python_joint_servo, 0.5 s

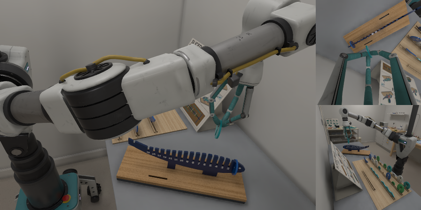R joints 131 43 -111 51 -71 108 93, 654 -365 1066, -6 4 -100, -6 100 5, 1, tips 0 -5 199, 8 6 200, -5 2 199. Torso joints 225. Base. Camera 322 -708 1429, 29 76 -59, 95 -32 5
arm.servo_j([2.278, 0.755, -1.934, 0.896, -1.234, 1.881, 1.629])
arm.gripper.move(0.001)
arm.move_thumb(0.000, -0.005, 0.199)
arm.move_index(0.008, 0.006, 0.200)
arm.move_middle(-0.005, 0.002, 0.199)
torso.move(0.225)
base.move(0.000, 0.000, 0.000)

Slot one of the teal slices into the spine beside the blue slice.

arm.servo_j([2.216, 0.742, -1.955, 0.702, -1.282, 1.861, 1.451])
arm.gripper.move(0.007)
arm.move_thumb(0.000, 0.006, 0.196)
arm.move_index(-0.011, -0.005, 0.192)
arm.move_middle(0.011, -0.006, 0.192)
